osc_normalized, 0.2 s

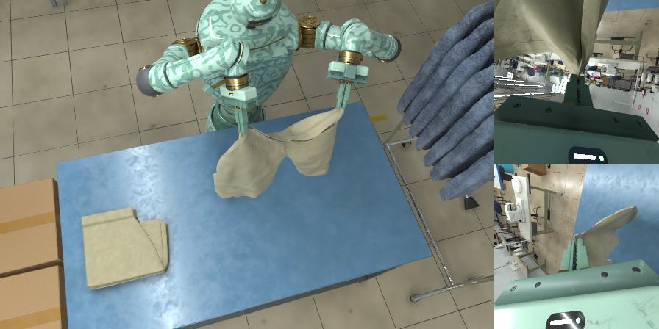R 524 -157 546, 65 -1 -76, -70 -42 -58, 3. L 521 150 547, 77 -37 -53, 43 90 0, 3. Base. Camera 1048 -351 1497, -39 16 -91, 28 96 6

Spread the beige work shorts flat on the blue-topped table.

[0.000, 0.000, 0.000, 0.000, 0.000, 0.000, 0.94, 0.000, 0.000, 0.000, 0.000, 0.000, 0.000, 1.00, 0.000, 0.000, 0.000]
